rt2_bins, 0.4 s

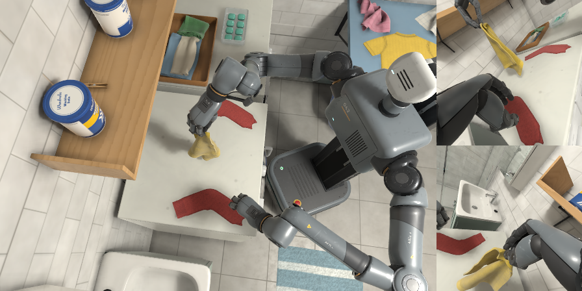R 609 -154 1196, 8 4 -100, 92 38 9, 0, tips 17 44 121, 24 58 124, 6 57 124, -13 52 121. L 551 100 995, 10 -16 -98, -45 87 -19, 29, tips 17 -24 124, 26 -70 124, 6 -70 124, -15 -70 121. Base. Camera 692 213 2095, -11 -31 -94, -94 34 0

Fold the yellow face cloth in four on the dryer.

0 128 128 128 128 128 128 255 128 128 128 128 128 128 128 128 128 128 128 128 128 128 128 128 128 128 177 128 128 128 128 128 128 128 128 128 128 128 128 128 128 128
